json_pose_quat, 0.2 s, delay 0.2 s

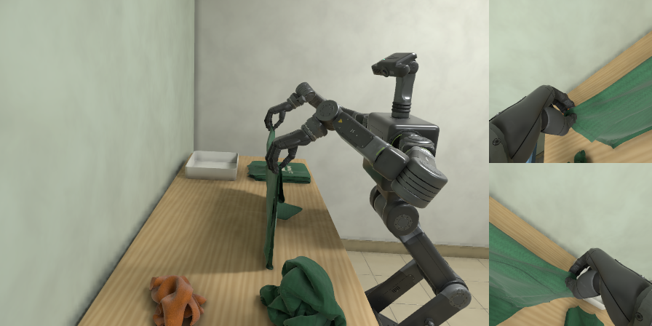R 457 -301 342, 18 0 -98, 98 0 18, 0, tips 15 46 121, 16 60 125, 5 59 126, -13 53 121, -27 54 109. L 455 306 341, 17 0 -99, -99 0 -17, 0, tips 18 -47 121, 24 -61 125, 3 -60 125, -13 -55 122, -27 -56 110. Base. Camera 524 1378 678, 3 -96 -29, -100 -5 5
{"right": {"position": [0.457, -0.301, 0.342], "rotation": [0.062, 0.705, 0.703, 0.062], "gripper": 0.000, "thumb": [0.015, 0.046, 0.121], "index": [0.016, 0.060, 0.125], "middle": [0.005, 0.059, 0.126], "ring": [-0.013, 0.053, 0.121], "little": [-0.027, 0.054, 0.109]}, "left": {"position": [0.455, 0.306, 0.341], "rotation": [0.060, -0.703, 0.706, -0.062], "gripper": 0.000, "thumb": [0.018, -0.047, 0.121], "index": [0.024, -0.061, 0.125], "middle": [0.003, -0.060, 0.125], "ring": [-0.013, -0.055, 0.122], "little": [-0.027, -0.056, 0.110]}, "base": [0.000, 0.000, 0.000]}

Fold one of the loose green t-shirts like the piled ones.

{"right": {"position": [0.471, -0.301, 0.323], "rotation": [0.063, 0.705, 0.703, 0.063], "thumb": [0.020, 0.074, 0.105], "index": [0.020, 0.038, 0.116], "middle": [0.005, 0.047, 0.120]}, "left": {"position": [0.469, 0.306, 0.322], "rotation": [0.060, -0.703, 0.706, -0.063], "thumb": [0.020, -0.073, 0.105], "index": [0.020, -0.040, 0.117], "middle": [0.004, -0.050, 0.120], "ring": [-0.013, -0.054, 0.122], "little": [-0.028, -0.057, 0.110]}}
